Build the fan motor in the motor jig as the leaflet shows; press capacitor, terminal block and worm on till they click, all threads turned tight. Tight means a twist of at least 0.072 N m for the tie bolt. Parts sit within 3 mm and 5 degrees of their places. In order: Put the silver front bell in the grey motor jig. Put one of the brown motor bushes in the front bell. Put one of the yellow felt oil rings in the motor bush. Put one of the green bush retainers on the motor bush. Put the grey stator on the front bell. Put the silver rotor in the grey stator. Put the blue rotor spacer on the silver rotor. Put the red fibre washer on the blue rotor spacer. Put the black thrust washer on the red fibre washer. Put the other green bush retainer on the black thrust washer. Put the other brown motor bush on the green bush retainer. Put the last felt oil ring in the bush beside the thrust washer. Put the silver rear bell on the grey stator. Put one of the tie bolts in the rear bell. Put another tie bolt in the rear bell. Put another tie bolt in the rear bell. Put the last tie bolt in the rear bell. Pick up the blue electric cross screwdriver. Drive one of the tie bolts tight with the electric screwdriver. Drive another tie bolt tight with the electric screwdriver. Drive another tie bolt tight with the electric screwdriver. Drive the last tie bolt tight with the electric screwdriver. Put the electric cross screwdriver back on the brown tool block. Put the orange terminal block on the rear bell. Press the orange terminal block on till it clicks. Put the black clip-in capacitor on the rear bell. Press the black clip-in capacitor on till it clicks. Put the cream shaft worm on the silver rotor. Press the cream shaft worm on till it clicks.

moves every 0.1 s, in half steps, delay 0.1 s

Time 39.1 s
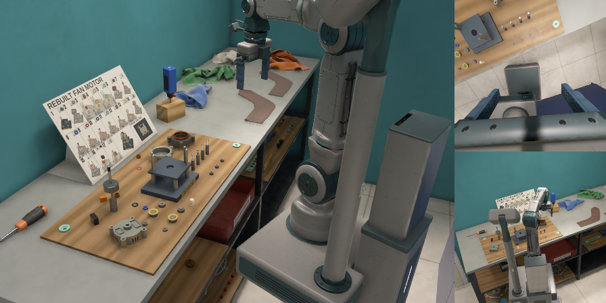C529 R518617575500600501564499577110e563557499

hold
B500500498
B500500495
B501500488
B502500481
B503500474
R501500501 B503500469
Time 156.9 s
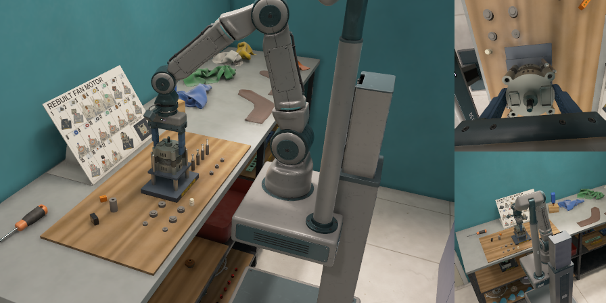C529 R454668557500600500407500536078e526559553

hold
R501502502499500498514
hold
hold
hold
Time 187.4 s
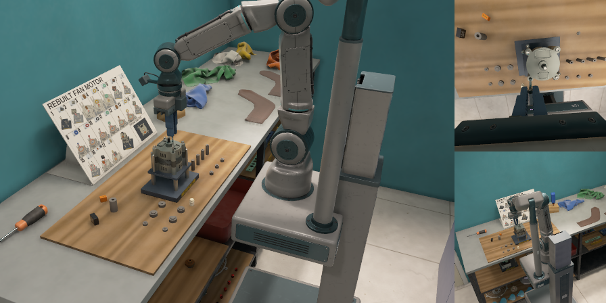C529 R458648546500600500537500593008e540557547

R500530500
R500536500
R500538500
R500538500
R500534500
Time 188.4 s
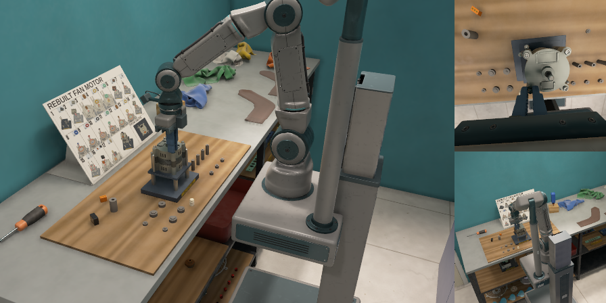C529 R458662546500600500537500593008e533558549

hold
R501500502500500500510
R501500502500500500509
hold
R500500500
R499486503
R498462510
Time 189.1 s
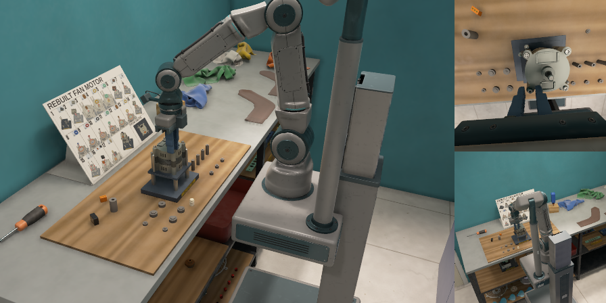C529 R458662546500600500537500593018e533558549

R496452529501502502500
R495462552502504504500
R489478577503504505516
R488486597503506505500
R488490611504508507531
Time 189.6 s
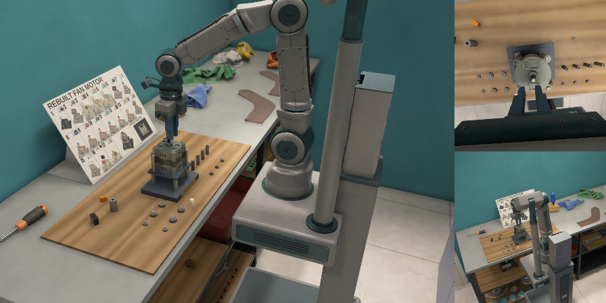C529 R456653558497600501539500592032e537557550

R487492616504508507500
R485492617504506507516
R485492617504506507500
R486492619504508509500
R487492618504508509500
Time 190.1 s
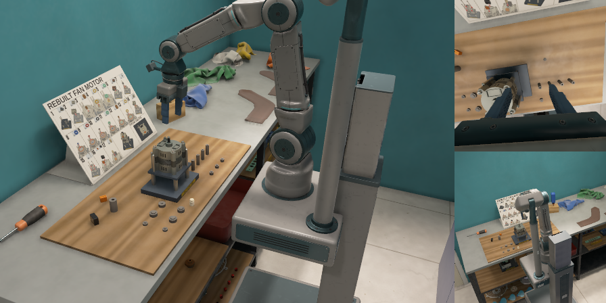C529 R453651584492600504544500590066e534558554

R486492619505508506500
R485492617505508506500
R485492617506508508500
R487492616504508509500
R487492618504508507500
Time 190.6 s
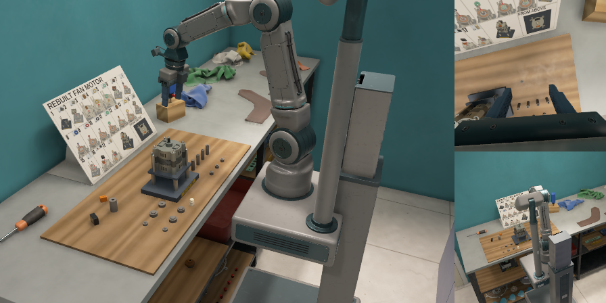C529 R450649614486599508550500587066e526561564

R486492619505506506500e474524560
R486492619506506508500
R487492618506508508500
R487492616506508508500
R485492617505508506500
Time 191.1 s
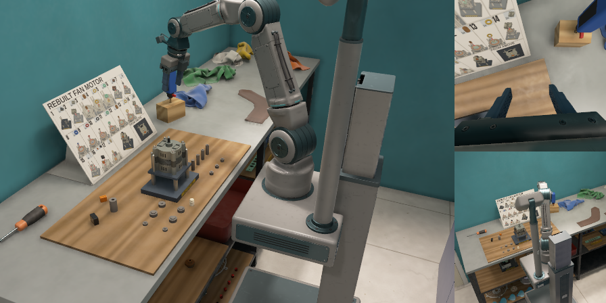C529 R446647643481597512555500583066e519567578

R486492619505508506500
R486492619506508508500
R487492618506508508500
R487492616506506508500
R487494607505506506500
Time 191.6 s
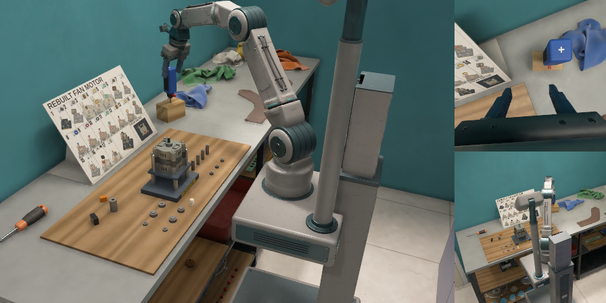C529 R443645673477596518561500579066e512578595

R488496589505506506500
R493496557
R497498526
hold
hold
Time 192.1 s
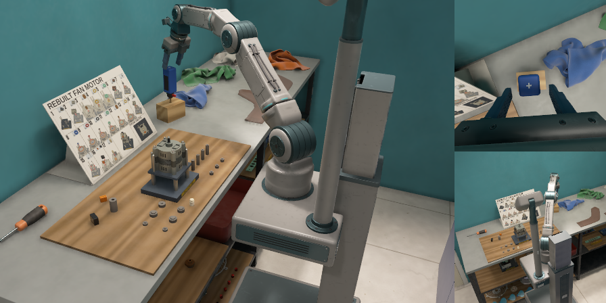C529 R440644692474594521563500577066e507591608

R493520504
R487542506
R485560510
R485560510
R487560509
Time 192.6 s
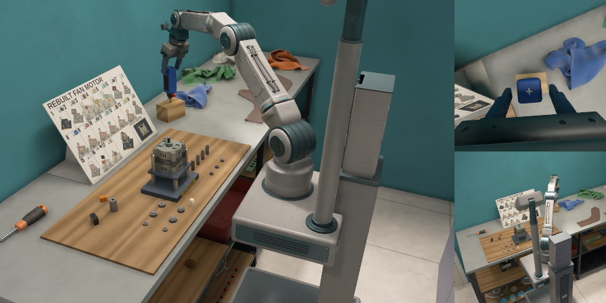C529 R439650693474594522563500577066e506593609

R488556508
R494542505
R497524504
R498510501
R500504500
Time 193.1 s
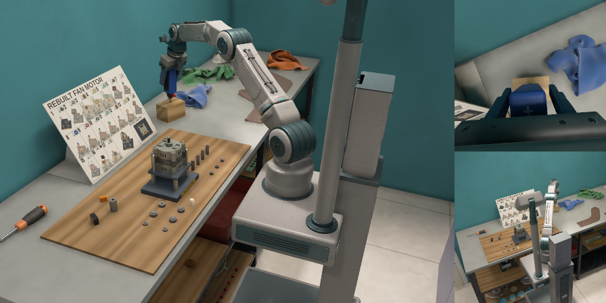C529 R436662694474594522563500577066e504598611

hold
R500500500500500500460
R500498500500500500460
R500500500500500500460
R500500500500500500490
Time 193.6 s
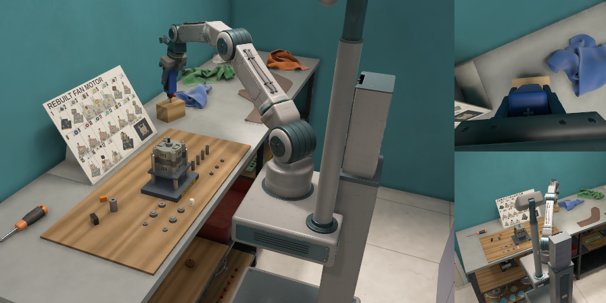C529 R436663694474594522563500577041e504598612

R500500500500500500490
R500500500500500500490
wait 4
R500476500
R500450500
R500426500
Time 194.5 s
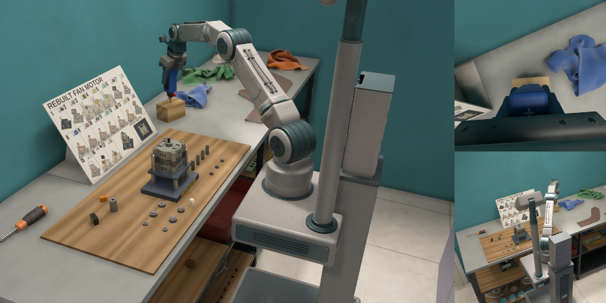C529 R436659695474594521563500577042e504598611

R501424497
R500430491
R504438480
R507454456
R514468430
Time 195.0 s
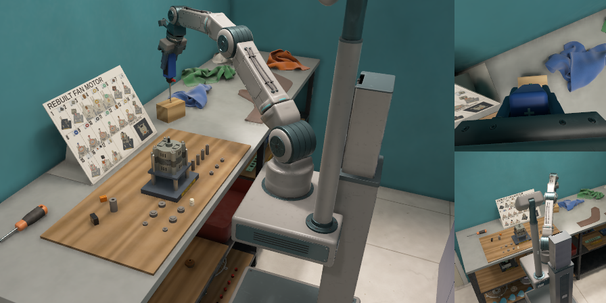C529 R437644692474594522563500577042e504595610

R519476403
R523474390
R522474384
R522474384
R522476384
